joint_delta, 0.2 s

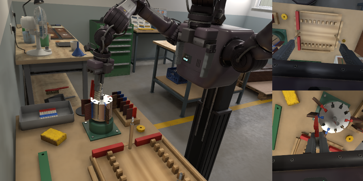R joints 121 9 -120 76 -71 30 37, 572 -51 247, 10 0 -100, -87 -48 -8, 7. L joints -3 146 35 115 -78 60 143, 375 240 423, 0 0 -100, 0 100 0, 110. Torso joints 779. Base. Camera 812 688 609, -45 -79 -43, -89 46 9

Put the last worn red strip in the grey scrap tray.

R494521467458535468516493 L501499502502500501502500 B500500500
